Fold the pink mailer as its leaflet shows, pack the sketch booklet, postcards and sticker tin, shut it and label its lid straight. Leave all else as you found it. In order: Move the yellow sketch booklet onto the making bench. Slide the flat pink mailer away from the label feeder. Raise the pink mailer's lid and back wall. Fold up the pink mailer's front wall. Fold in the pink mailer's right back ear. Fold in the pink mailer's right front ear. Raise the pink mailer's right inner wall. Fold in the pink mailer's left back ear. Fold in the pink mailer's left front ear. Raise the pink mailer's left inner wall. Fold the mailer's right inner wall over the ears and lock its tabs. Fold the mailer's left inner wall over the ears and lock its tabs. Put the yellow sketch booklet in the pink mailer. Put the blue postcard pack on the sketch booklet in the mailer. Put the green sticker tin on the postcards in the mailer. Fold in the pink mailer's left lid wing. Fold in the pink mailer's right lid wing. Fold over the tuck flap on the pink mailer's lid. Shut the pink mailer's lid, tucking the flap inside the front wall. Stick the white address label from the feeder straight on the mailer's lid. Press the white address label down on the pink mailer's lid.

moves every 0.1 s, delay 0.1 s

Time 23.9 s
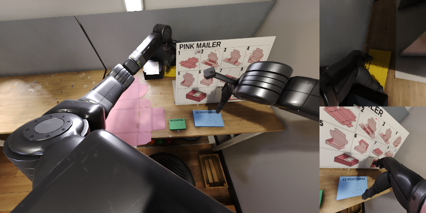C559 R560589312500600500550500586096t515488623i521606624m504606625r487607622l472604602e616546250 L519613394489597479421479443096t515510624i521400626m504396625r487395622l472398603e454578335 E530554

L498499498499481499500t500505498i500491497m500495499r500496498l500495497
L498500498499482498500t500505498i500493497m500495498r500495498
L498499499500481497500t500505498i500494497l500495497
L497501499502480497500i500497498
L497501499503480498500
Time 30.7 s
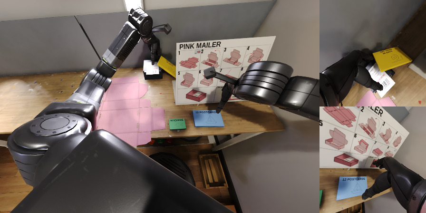C559 R560589312500600500550500586096t515488623i521606624m504606625r487607622l472604602e616546250 L491592390499599489474489404092t515507624i521401626m504399625r487399622l472400605e429578331 E530554

L504498484510505503500t500494500i500503499m500505500r500505500l500502501
L506498479514507504500i500506499m500505500r500505500l500503502
L507498478515508505500t500495500i500506499m500505500r500505500l500502501
L509499478516509505500t500495500i500502499m500505500r500505500l501504502
L509499479516509504500t500495500i500503500m500505500r500505500l500505502
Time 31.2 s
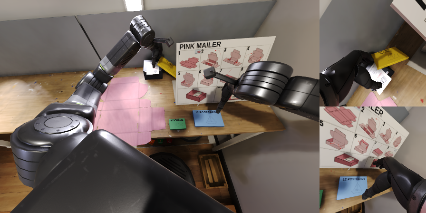C559 R560589312500600500550500586096t515488623i521606624m504606625r487607622l472604602e616546250 L493591383493599509464506407078t515500624i521408626m504406625r487406622l472404607e424581328 E530554

L509501480516510504500t500495500i500504500m500505500r500505500l500505502
L509504481516510504500t500495500i500507500m500507500r500507500l500507502
L510508482516511504500t500495500i500504500m500505500r500505500l500507501
L510511483516512504500t500493500i500505500m500507500r500507500
L510514484516512503500t500496500i500504500l500504500
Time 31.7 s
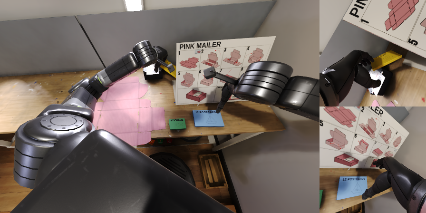C559 R560589312500600500550500586096t515488623i521606624m504606625r487607622l472604602e616546250 L498594375491592539447529420063t515492624i521414626m504415625r487414622l473414610e417584323 E530554

L510516486516512503500t500494500i500507500m500507500r500507500l500504500
L511517490515512502500i500510500r500505500l500504500
L510516494513512502500t500494500i500506500m500507500r500507500l500506500
L510516498512512501500t500490500i500505500
L509516501512511501500t500491500i500506500m500505500r500505500l500504500
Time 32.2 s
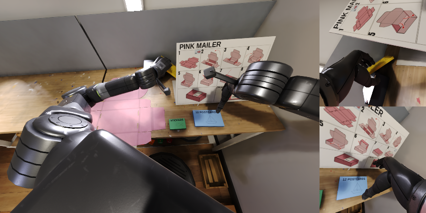C559 R560589312500600500550500586096t515488623i521606624m504606625r487607622l472604602e616546250 L503602371498578562431544442045t515484624i521424626m504424625r487424622l473421609e410588316 E530554

L509516505512511500500t500497500m500505500r500505500l500504500
L509516507511510500500t500497500i500504500l500504500
L507514508509509500500t500496499i500503499m500501500l500504500
L506511507507507500500t500499500i500501500m500501500r500501500l500501500
L504505505504504500500t500497500i500502500m500501500l500502500
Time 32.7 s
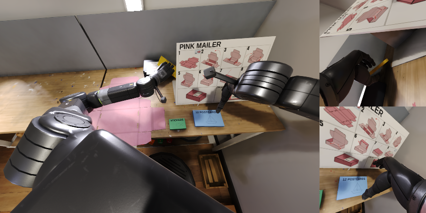C559 R560589312500600500550500586096t515488623i521606624m504606625r487607622l472604602e616546250 L508609375510566575422552464030t515475624i521431625m504429625r488430622l473427609e407591312 E530554

L502501501t500493498i500504499m500503499l500501500
Lt499500500i500499500m500501500
Li500498500
hold
L501499502500501499500t500504500i500497500m500497500r500498500l500498500
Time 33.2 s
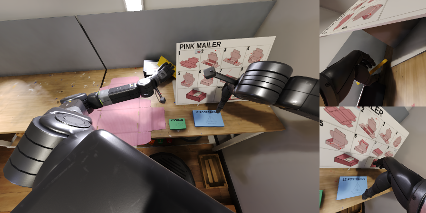C559 R560589312500600500550500586096t515488623i521606624m504606625r487607622l472604602e616546250 L508611376511564576422553467028t515474624i521431625m504431625r488430622l473428609e408591311 E530554

L503501507502501499500t500503500
L505502511503501499500t501500500i500501500m500501500r500501500l499500500
L506503513t500499500i500501500m500502500e508504503
L506503514501500499500l500502500e508502505
L507503514501500499500
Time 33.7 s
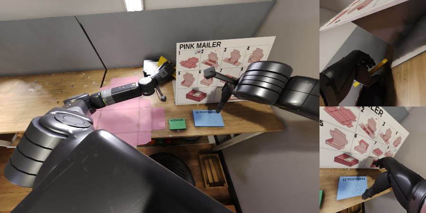C559 R560589312500600500550500586096t515488623i521606624m504606625r487607622l472604602e616546250 L510612381513562577422555469031t515476624i521430625m504431625r488430622l472427609e410593311 E530554

L506503511t500496500i500504500m500505500r500505500l500505500
L504502507
L502500504i500504500m500505500r500505500l500505500
Lt500497500i500504500m500505500r500505500l500506500
L501499499t500497500i500504500m500505500r500505500l500506500
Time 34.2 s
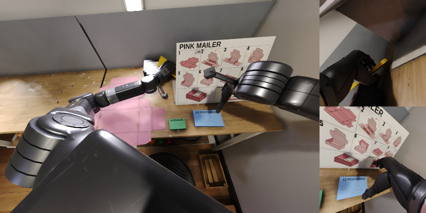C559 R560589312500600500550500586096t515488623i521606624m504606625r487607622l472604602e616546250 L512613386514561578423556470022t515472624i521435625m504436625r488436622l472433609e413594313 E530554

Lt500497500i500505500m500505500r500505500l500506500
Lt500497500i500505500m500505500r500505500l500506500
Lt500496500i500505500m500499500r500505500l500506500
Lt500499501i500501500m500499500r500505500l500506500
Lt501492498i500505498m500503498r500503500l500502500
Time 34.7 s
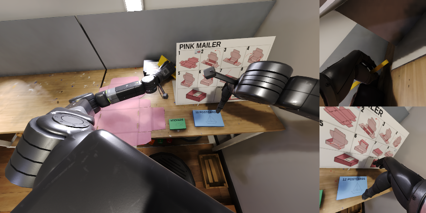C559 R560589312500600500550500586096t515488623i521606624m504606625r487607622l472604602e616546250 L513613386514561578423556470015t515469624i521439626m504440626r487443622l472443610e413594313 E530554

Lt502483494i500510496m500507498r500503499
Lt502476490i499515494m500508497r501505498
Lt501479491m500508497r501505498
Li499516494m501509497l500501500
Lt501480492
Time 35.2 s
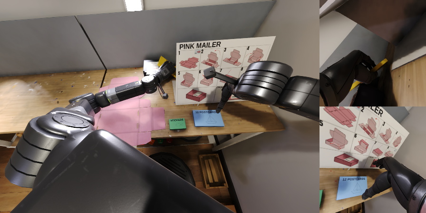C559 R560589312500600500550500586096t515488623i521606624m504606625r487607622l472604602e616546250 L513613386514561578423556471010t516465623i520440625m504441625r488445622l472444610e413594313 E530554

L499499499
L499496498
L500491498499500500500
L500485497
L500481497500500499500
L500479496500500498500
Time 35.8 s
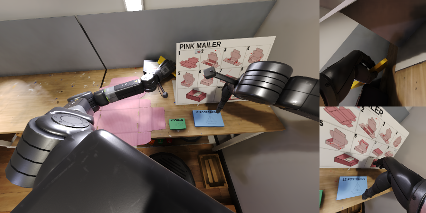C559 R560589312500600500550500586096t515488623i521606624m504606625r487607622l472604602e616546250 L513610385515561578423556471008t516465623i521441625m505443625r488446622l472445610e413593314 E530554

L499477496499500498500
L499474495498500498500
L498471495497500497500
L496470494497500496500
L494470494496500495500
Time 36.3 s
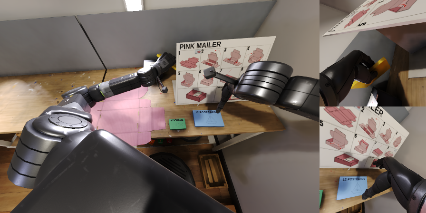C559 R560589312500600500550500586096t515488623i521606624m504606625r487607622l472604602e616546250 L512599384517563576425558469007t516464623i521441625m505444625r488447621l472445610e410588316 E530554

L491470495495500494500e488479504
L488470496493499493500
L481470496490497491500t500481493
L476470496487496489500
L474473496487496489500
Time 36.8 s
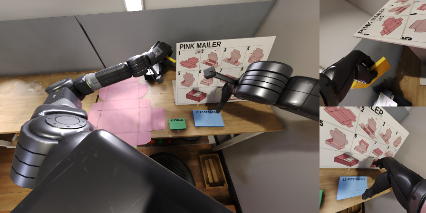C559 R560589312500600500550500586096t515488623i521606624m504606625r487607622l472604602e616546250 L507585382524569569432562461007t516464623i521441625m505444625r488447621l472445610e404577317 E530554

L477478497488497490500
L486487497493498494500
hold
hold
hold
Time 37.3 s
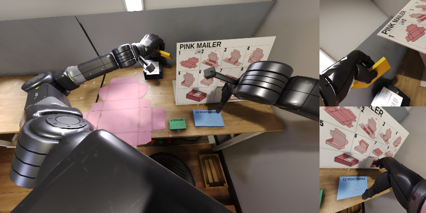C559 R561589312500600500550500586096t515488623i521606624m504606625r487607622l472604602e616546250 L498577380530576558443563447007t516464623i521441625m505444625r488447621l472445610e396567314 E530554

hold
L500498499t499482493 B498501503
B490505511
B480511523
B469516536
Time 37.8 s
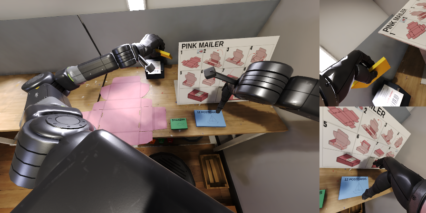C559 R560589311499600499550501586096t515488623i521606624m504606625r487607622l472604602e616546248 L497577380530576558443563447007t516464623i521441625m505444625r488447621l472445610e396567315 E530554

B460520547
B452524555
R500499499 B447527561
B443528566
B441528568
